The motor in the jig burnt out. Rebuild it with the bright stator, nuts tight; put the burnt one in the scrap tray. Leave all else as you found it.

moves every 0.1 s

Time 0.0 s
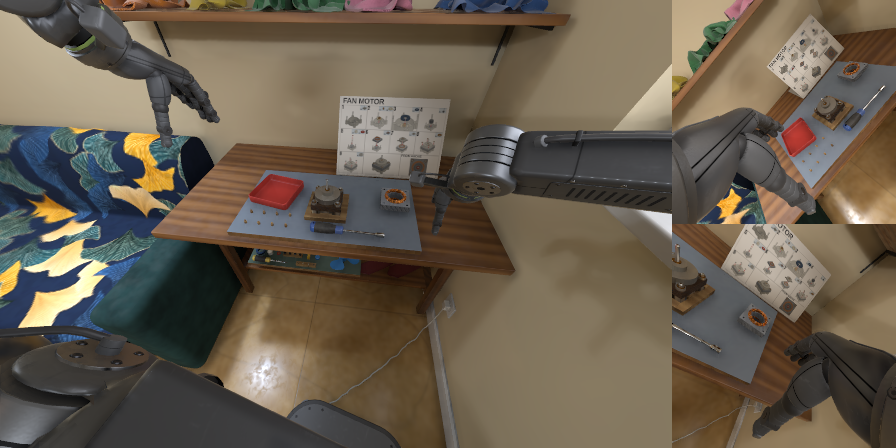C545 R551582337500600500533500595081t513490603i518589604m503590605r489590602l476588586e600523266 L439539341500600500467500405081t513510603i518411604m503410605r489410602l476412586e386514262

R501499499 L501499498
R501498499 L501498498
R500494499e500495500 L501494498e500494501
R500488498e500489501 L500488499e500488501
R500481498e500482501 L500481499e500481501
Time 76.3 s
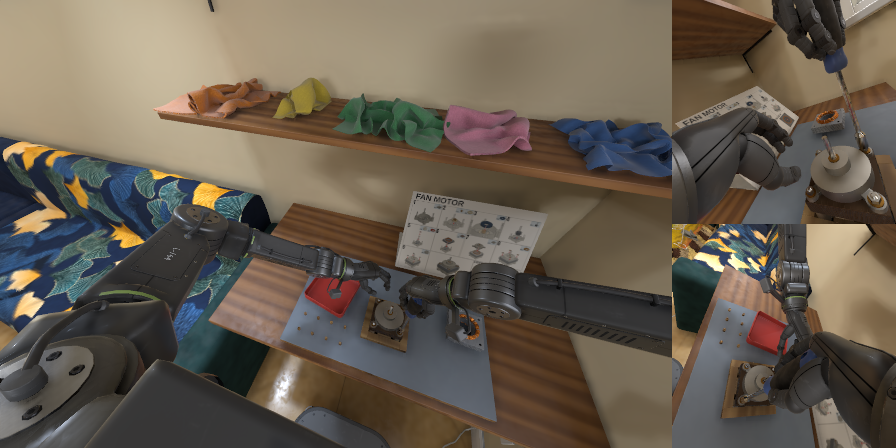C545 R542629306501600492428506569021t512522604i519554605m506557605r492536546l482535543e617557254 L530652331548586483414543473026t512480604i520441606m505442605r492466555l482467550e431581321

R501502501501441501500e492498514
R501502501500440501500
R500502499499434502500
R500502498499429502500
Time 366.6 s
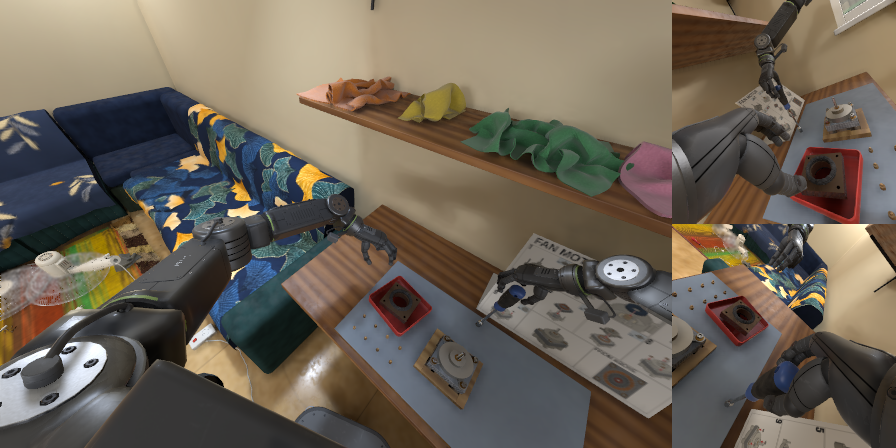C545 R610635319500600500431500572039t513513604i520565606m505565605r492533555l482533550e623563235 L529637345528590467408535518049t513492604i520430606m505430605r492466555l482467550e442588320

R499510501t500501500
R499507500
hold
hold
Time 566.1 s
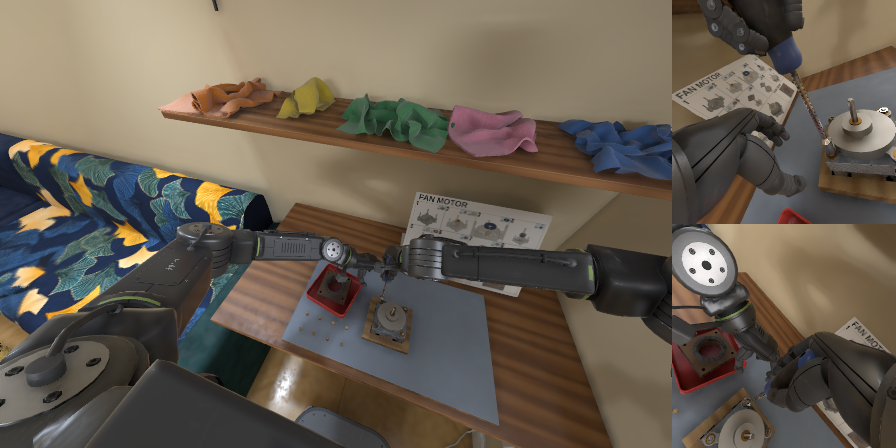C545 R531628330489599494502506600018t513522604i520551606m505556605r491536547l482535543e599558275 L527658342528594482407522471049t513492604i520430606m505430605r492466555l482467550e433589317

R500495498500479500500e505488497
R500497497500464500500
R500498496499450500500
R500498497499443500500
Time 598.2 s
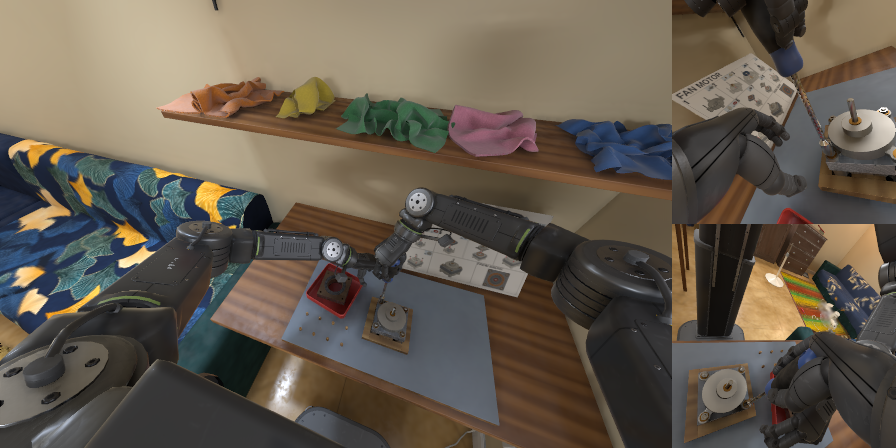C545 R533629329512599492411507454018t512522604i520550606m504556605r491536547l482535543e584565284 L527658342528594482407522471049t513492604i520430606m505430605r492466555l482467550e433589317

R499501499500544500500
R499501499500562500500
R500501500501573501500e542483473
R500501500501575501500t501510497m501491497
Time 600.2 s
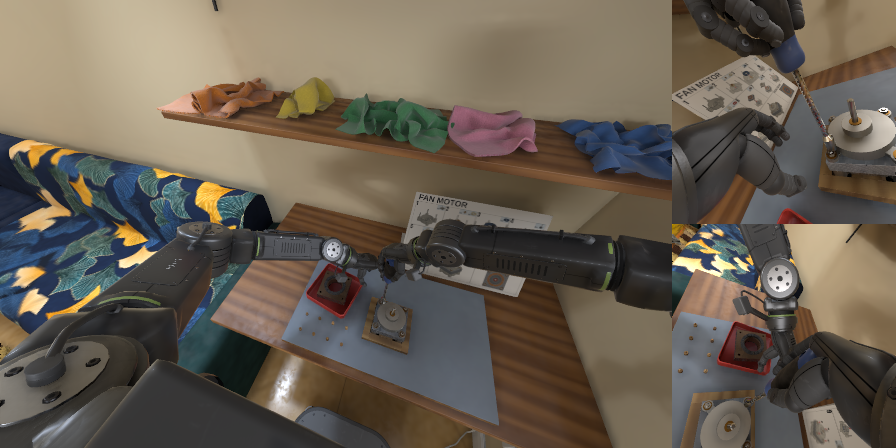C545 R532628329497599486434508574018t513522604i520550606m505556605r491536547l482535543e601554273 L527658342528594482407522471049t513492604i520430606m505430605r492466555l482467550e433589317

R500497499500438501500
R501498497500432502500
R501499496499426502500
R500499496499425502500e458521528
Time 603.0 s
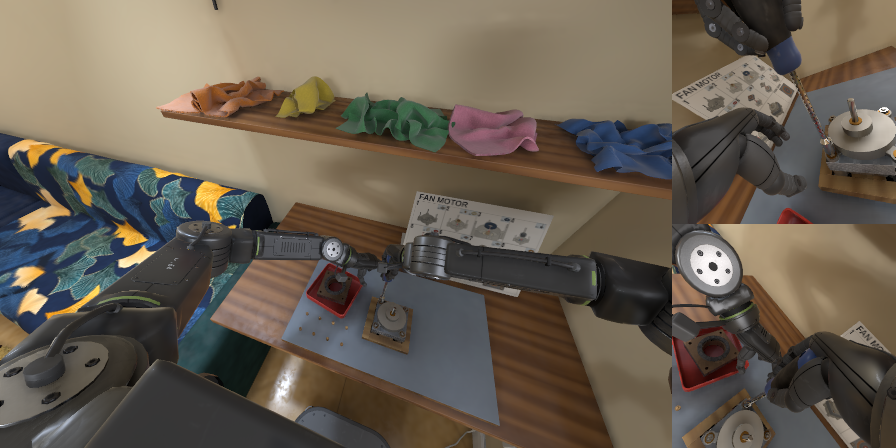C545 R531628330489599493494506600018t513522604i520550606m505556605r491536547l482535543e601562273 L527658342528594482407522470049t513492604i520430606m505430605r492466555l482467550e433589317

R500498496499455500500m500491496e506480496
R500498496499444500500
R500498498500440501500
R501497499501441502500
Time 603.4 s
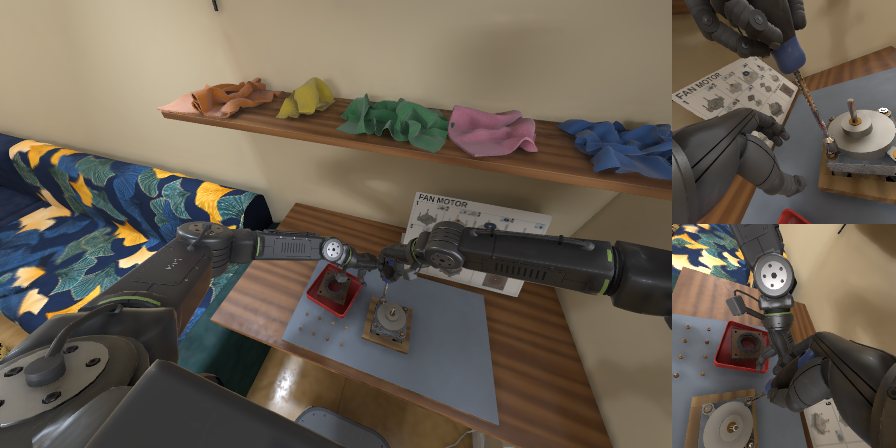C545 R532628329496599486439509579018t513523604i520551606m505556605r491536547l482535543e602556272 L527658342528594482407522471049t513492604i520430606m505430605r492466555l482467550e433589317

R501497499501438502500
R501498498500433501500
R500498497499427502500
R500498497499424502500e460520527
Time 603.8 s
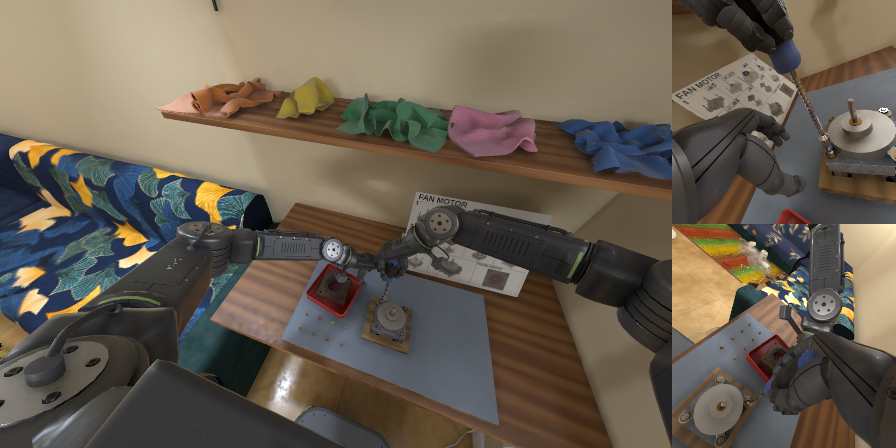C545 R533628329507599487402509517018t513523604i520551606m505556605r491536547l482535543e598563275 L527658342528594482407522471049t513492604i520430606m505430605r492466555l482467550e432589317

R499498497499430503500e455503530
R499498497499441502500e456489528
R500498498499459501500
R501498498500476500500
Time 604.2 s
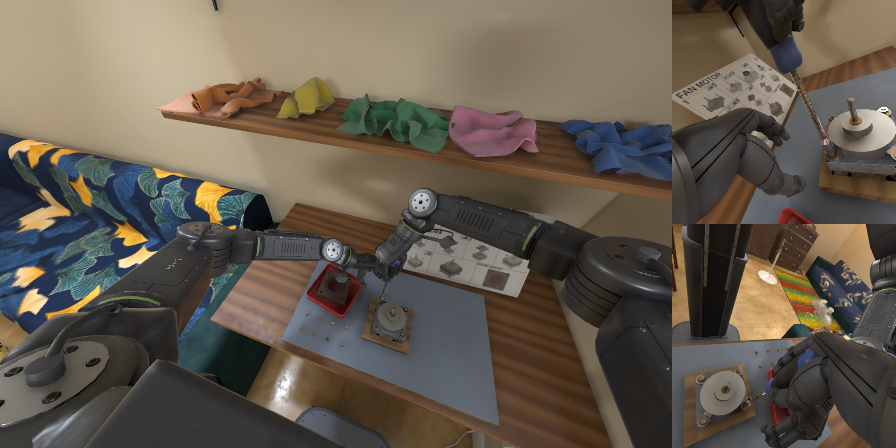C545 R533628329511599491410506456018t513523604i520551606m505556605r491536547l482535543e586563283 L527659342528594482407522471049t513492604i520430606m505430605r492466555l482467550e433589317

R501498498
hold
hold
R500499499500500499500
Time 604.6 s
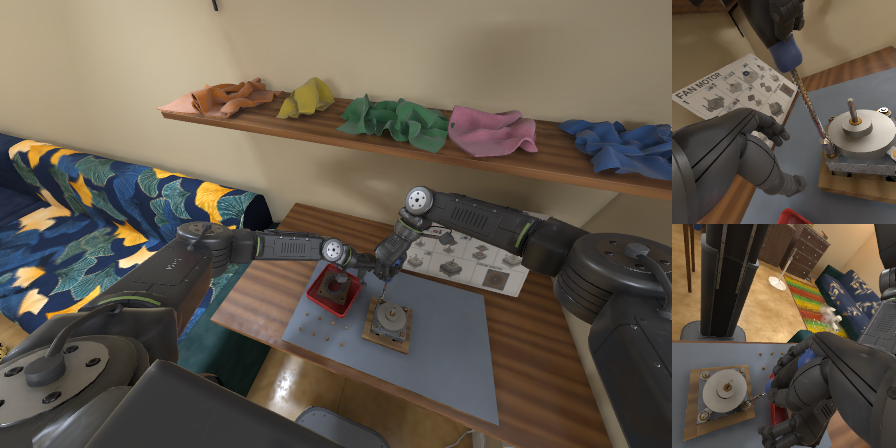C545 R533628329511599492413506451018t513523604i520551606m505556605r491536547l482535543e583563285 L527659342528594482407522471049t513492604i520430606m505430605r492466555l482467550e433589317

hold
hold
R500501498
R500502497
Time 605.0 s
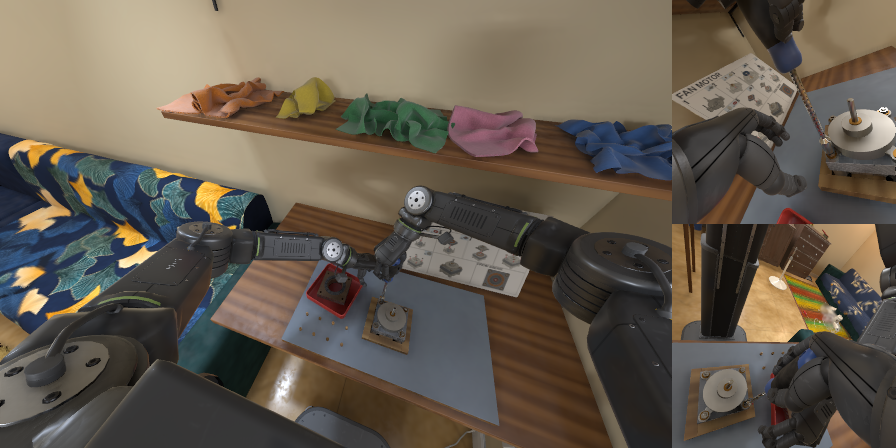C545 R533628329512599492413507451018t513523604i520551606m505556605r491536547l482535543e583563285 L527659342528594482407522471049t513492604i520430606m505430605r492466555l482467550e433589317

R500504497e497500502
R500504498500502500500
R500503499501508500500
R500502499501518500500
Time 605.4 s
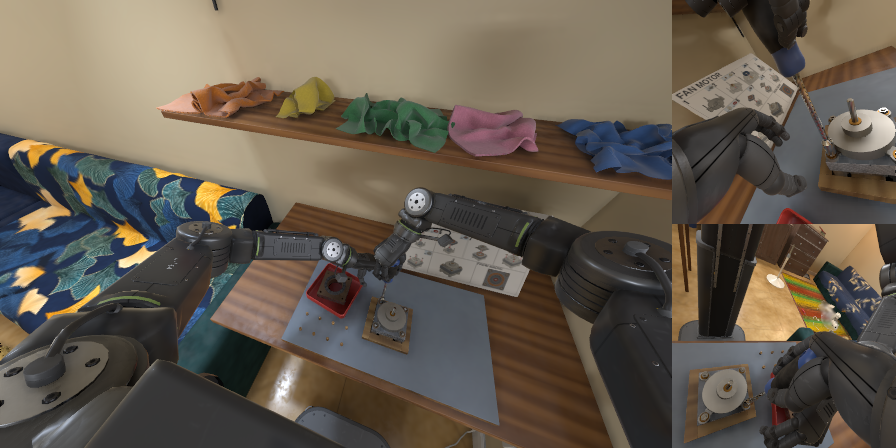C545 R533629329512599492411507455018t513523604i520551606m505556605r491536547l482535543e583562285 L527658342528594482407522471049t513492604i520430606m505430605r492466555l482467550e433589317

R500502499501538500500
R499502499501557500500e538489477
R499501500501571501500e541478474
R499501500501574502500
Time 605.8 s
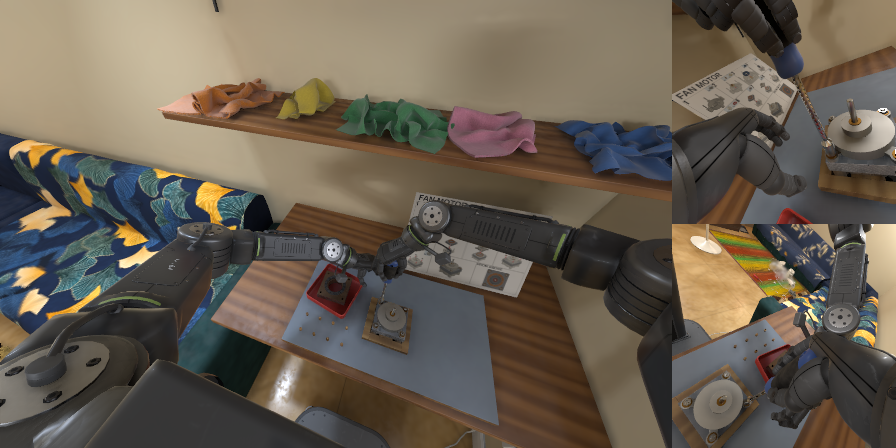C545 R532630329507599487401509515018t513523604i520551606m505557605r491536547l482535543e593559280 L527659342528594482407522471049t513492604i520430606m505430605r492466555l482467550e433590317

R499501500501559503500e517464487
R499501499501541503500
R500501499500526502500
R500501499500519500500
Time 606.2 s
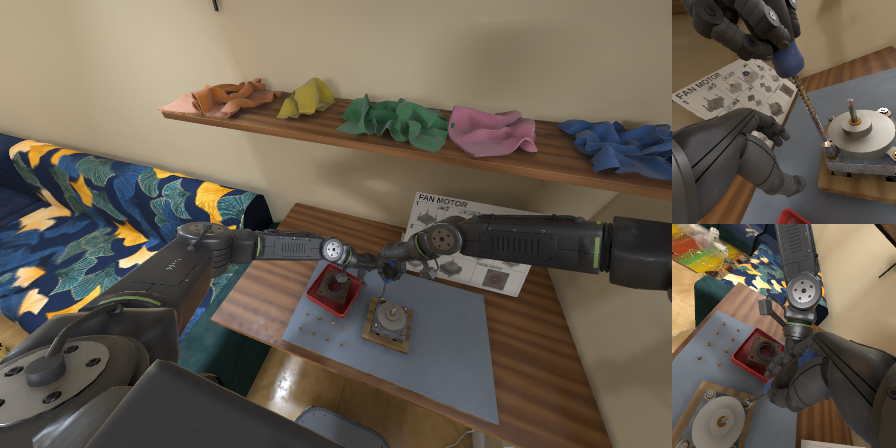C545 R532629329498599487419506558018t513523604i520551606m505556605r491536547l482535543e597548277 L527658342528594482407522471049t513492604i520430606m505430605r492466555l482467550e433589317

R500501499500516500500
R499501499501516499500
R499501499500516500500
R499501499500516500500
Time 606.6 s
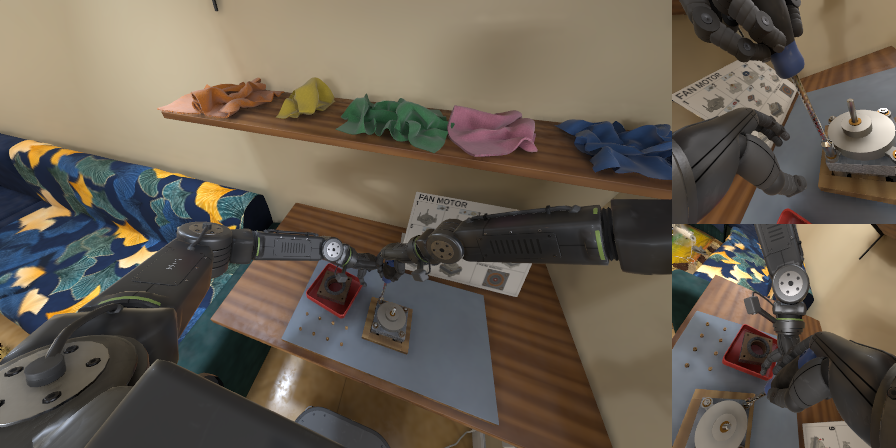C545 R531629330496599487431506572018t513523604i520551606m505556605r491536547l482535543e592539278 L527658342528594482407522471049t513492604i520430606m505430605r492466555l482467550e433589318

R500501498500515500500e468468510
R500501497499516499500e483483505
R500502497499525499500e516518495
R500501499500536500500
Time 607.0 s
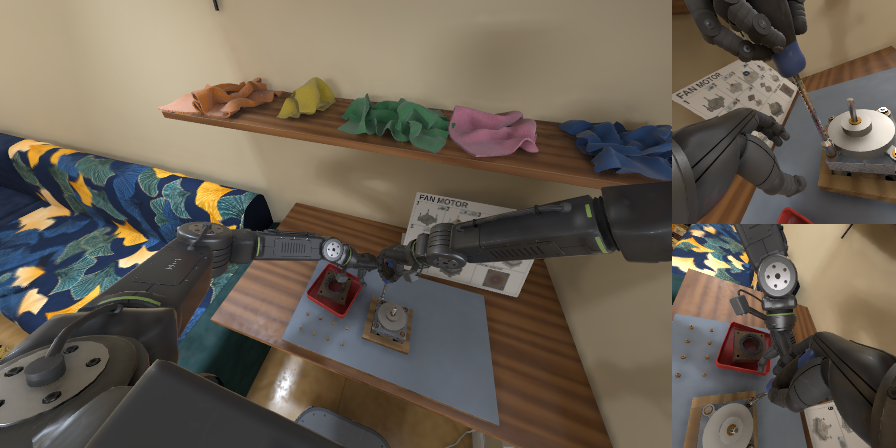C545 R531629329494599487447508584018t512523604i520551606m505557605r491536547l482535543e588533279 L528658342528594482407522471049t513492604i520430606m505430605r492466555l482467550e433589317

R502501502502546500500
R504500504503550500500e515540498
R503500503502548500500e503529503
R501498502
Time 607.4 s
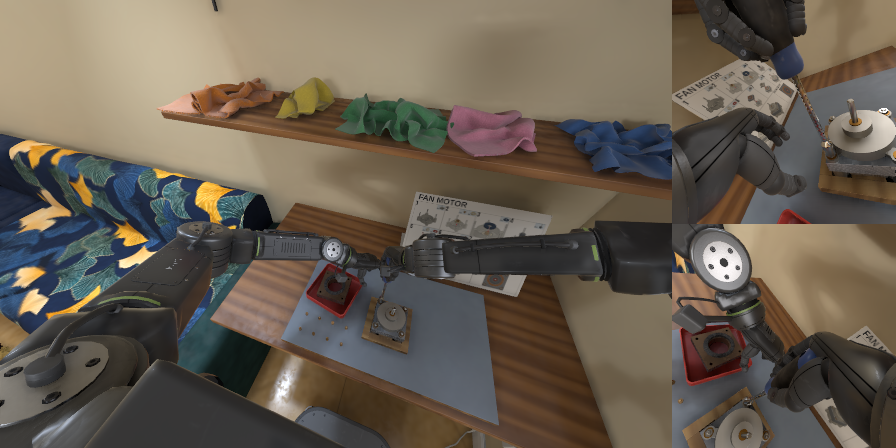C545 R531629330489599493496507600018t513523604i520551606m505557605r491536547l482535543e595546278 L527658342528594482407522471049t513492604i520430606m505430605r492466555l482467550e432589317

R499495500501513500500
R499494499501494500500
R500495498500480500500e502489497
R500497497500468500500e502483496
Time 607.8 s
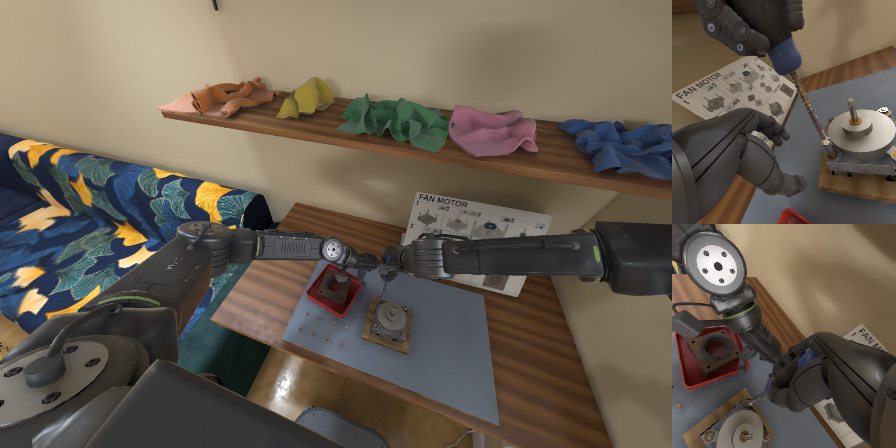C545 R531628330489599493491506599018t513523604i520551606m505557605r491536547l482535543e596547277 L527658342528594482407522471049t513492604i520430606m505430605r492466555l482467550e433589317

R500498496499459500500
R499499495499453500500
R500498498500456500500e477466507
R500497501502462501500
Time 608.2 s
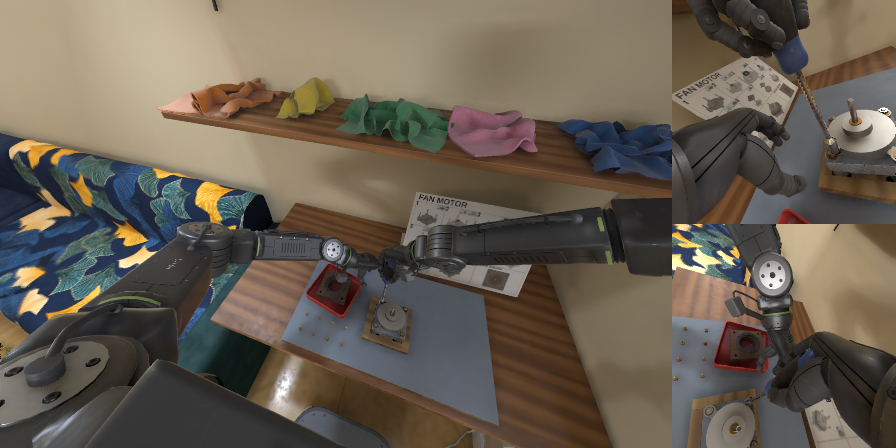C545 R531629329495599487445508583018t513523604i520551606m505557605r491536547l482535543e592537278 L527658342528594482407522471049t513492604i520430606m505430605r492466555l482467550e433589317

R500496502502467501500e515527495
R500497499501469501500e529553489
R502499496500468501500e527563489
R504500496500458500500
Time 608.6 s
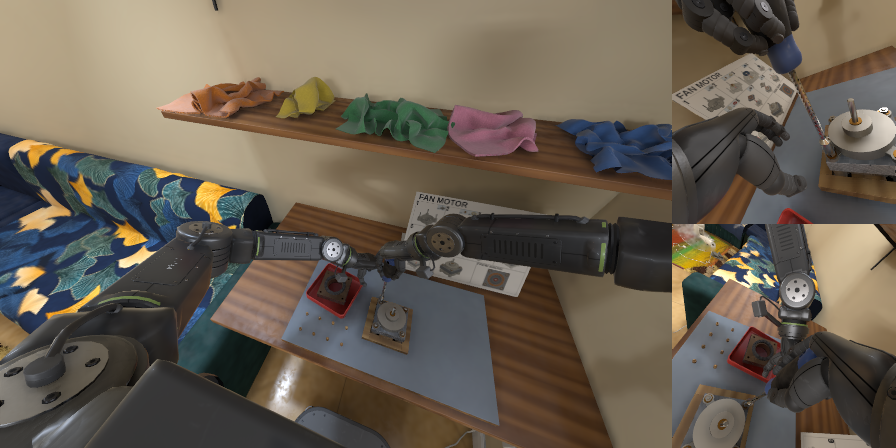C545 R531628329499599487419507559018t513523604i520551606m505557605r491536547l482535543e598548276 L527658342528594482407522471049t513492604i520430606m505430605r492466555l482467550e432589317

R504500496500444500500
R502500497499432500500
R500499497499426501500e461530526
R499499497499433502500
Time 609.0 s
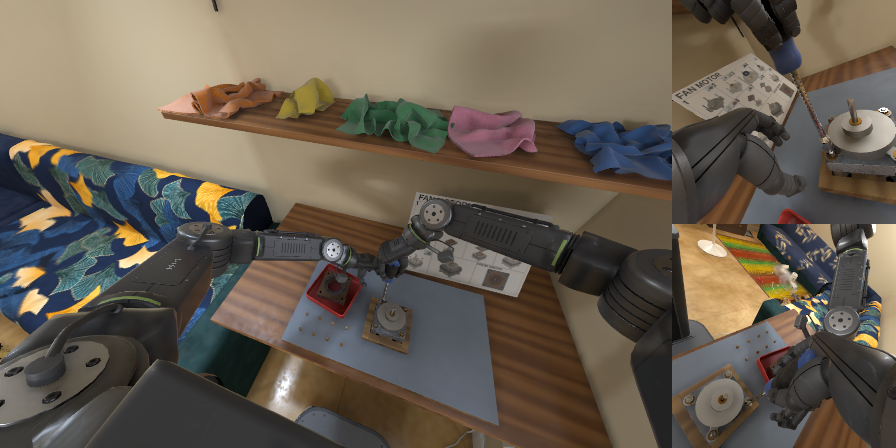C545 R533628329509599489401508490018t513523604i520551606m505557605r491536547l482535543e594563278 L527658342528594482407522471049t513492604i520430606m505430605r492466555l482467550e433589317

R499498498499445502500
R500499498500464501500
R501501498500481499500
R501503498
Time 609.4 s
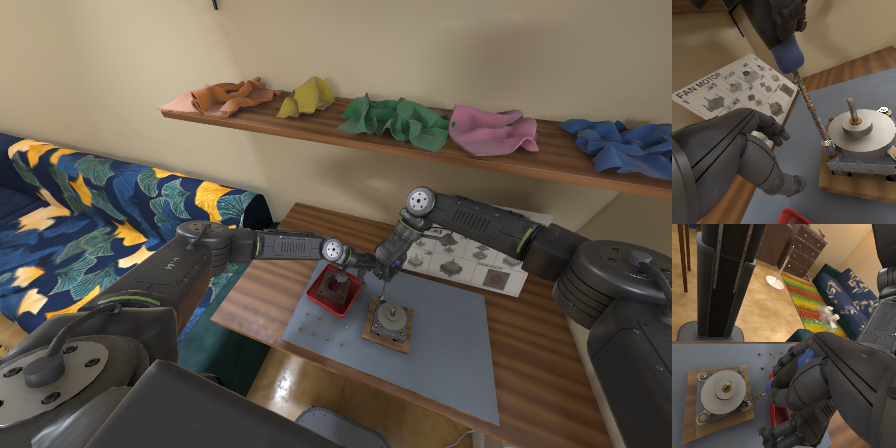C545 R533628328511599492412506452018t513523604i520551606m505557605r491536547l482535543e584565284 L527658342528594482407522470049t513492604i520430606m505430605r492466555l482467550e433589317

R501504499
R500503499500506499500
R499502499501515500500e508498497
R499502499501534500500
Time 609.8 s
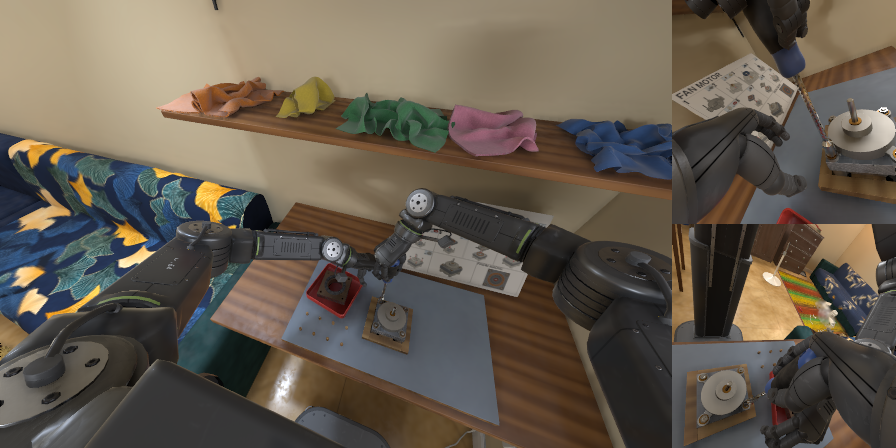C545 R533629329511599492410507456018t513523604i520550606m505556605r491536547l482535543e585566284 L527658342528594482407522471049t513492604i520430606m505430605r492466555l482467550e433589317

R500502499501554500500
R500501500501569500500e542484474
R500501501501576501500m499491497
R499501501501571501500e523461483
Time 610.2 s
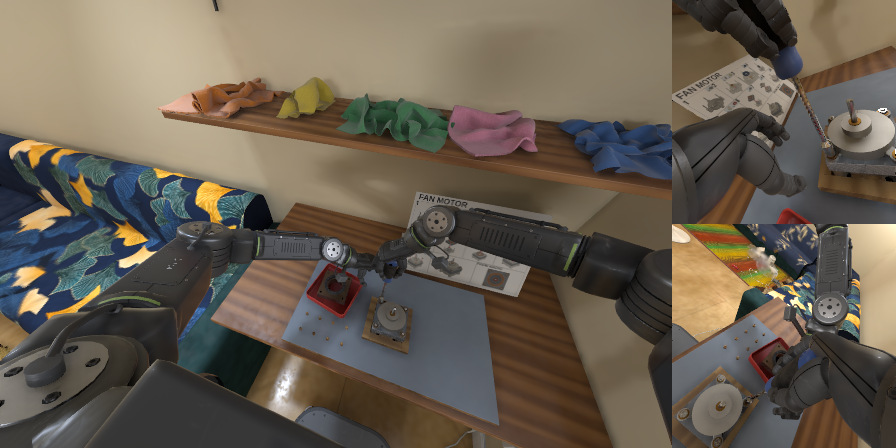C545 R532629329505599487405509531018t513524604i520551606m505557605r491536547l482535543e596561277 L527658342528594482407522471049t513492604i520430606m505430605r492466555l482467550e433589318

R499501500501561502500
R499501499501552502500
R499501498501549501500t499509498m500489497e498477500
R499502498501551501500e510517493
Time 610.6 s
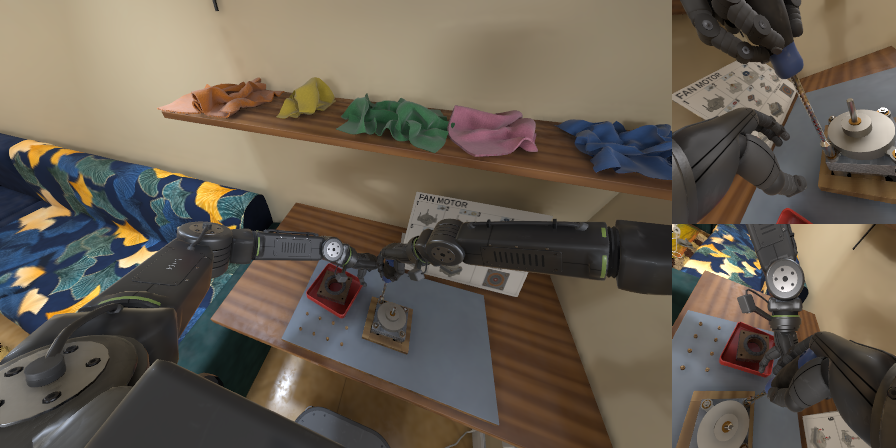C545 R532629329496599487440508580018t513523604i520551606m504557605r491536547l482535543e598547276 L528658342528594482407522471049t513492604i520430606m505430605r492466555l482467550e433589317

R500501500501556501500m500490497
R502500502502557501500m500491497
R502500502502553500500
R501498501502536500500
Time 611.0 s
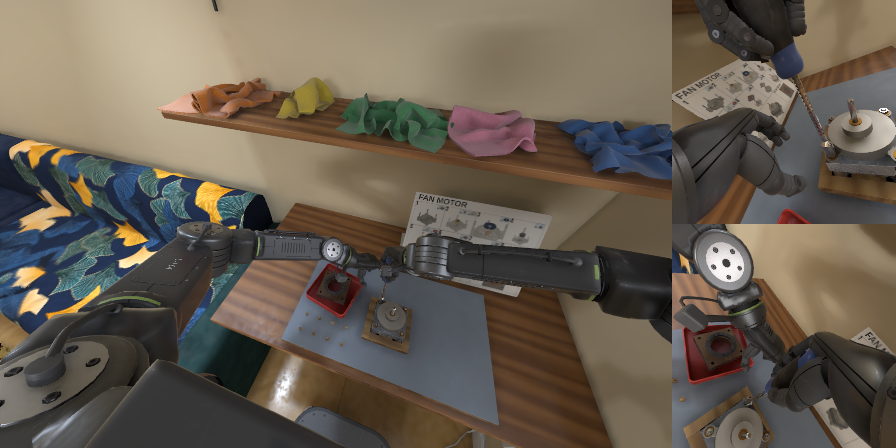C545 R531629330488599492495507600018t512523604i520551606m504557606r491536547l482535543e600558274 L527658342528594482407522471049t513492604i520430606m505430605r492466555l482467550e432589317

R499496500502516500500i500498499m500489496
R499495499501496500500
R499495498500481499500
R500496497500466499500e506483496
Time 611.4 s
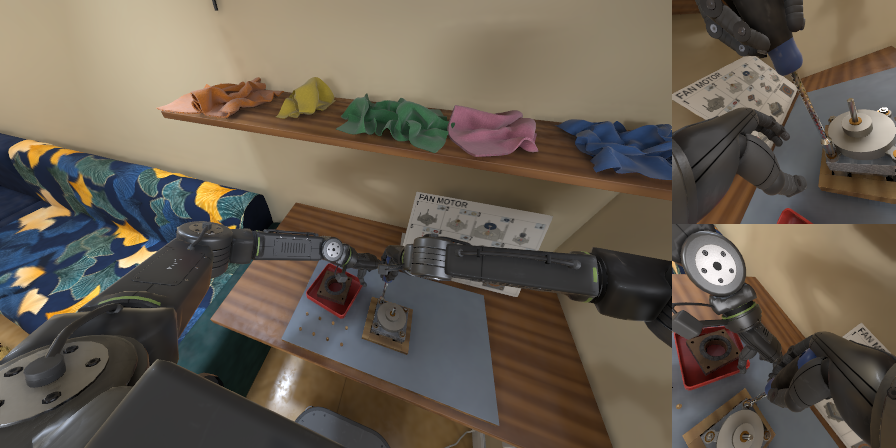C545 R531628330489599493491506599018t512523604i520550605m504556605r491536547l482535543e600559274 L527658342528594482407522471049t513492604i520430606m505430605r492466555l482467550e433589317

R500498496499453499500e502473498
R501498496499445500500e501474499
R501497498500443501500
R501497499501444502500t500510497m501492497
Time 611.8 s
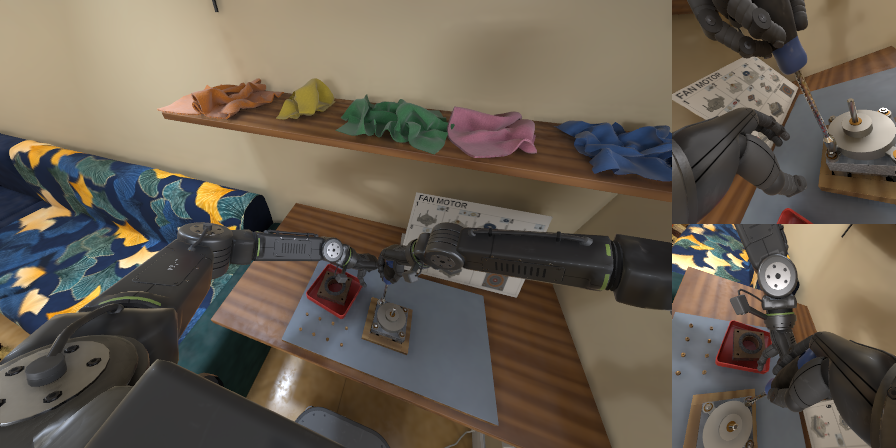C545 R532629329497599486437509578018t512523604i520550605m504556606r491536547l482535543e601553273 L527659342528594482407522470049t513492604i520430606m505430605r492466555l482467550e433590317

R501498500501442502500
R501498498500435502500m500490496e487536510
R501498497499429501500
R500498497499424502500e461527527
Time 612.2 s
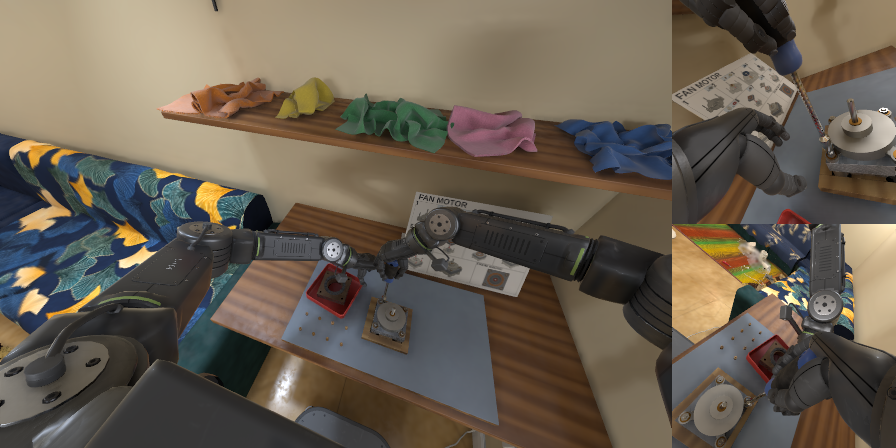C545 R533628329506599487402509517018t512522604i520550605m504556605r491536547l482535543e598561276 L527658342528594482407522471049t513492604i520430606m505430605r492466555l482467550e432589317

R499498497499430502500e456515529
R499498497499441502500e456501528
R499498497499459501500
R500498498500476500500
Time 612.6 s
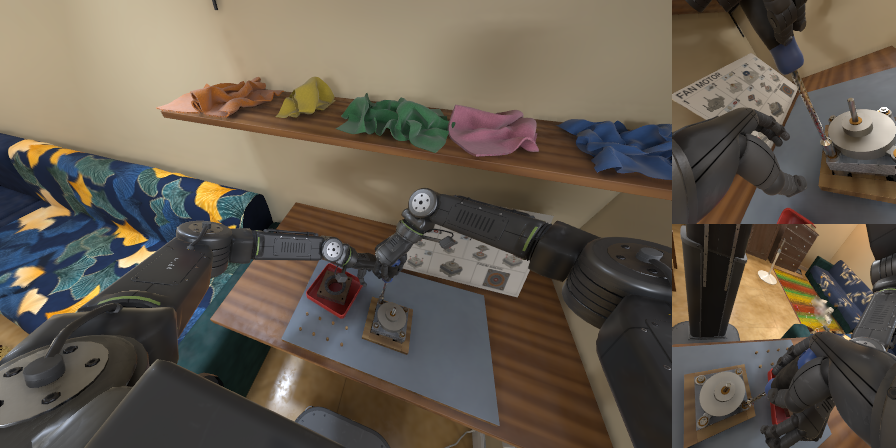C545 R533628328511599492410506456018t512522604i520550605m504556605r491536547l482535543e586563283 L527658342528594482407522471049t513492604i520430606m505430605r492466555l482467550e433589317

Re487496508
hold
R501499499
hold
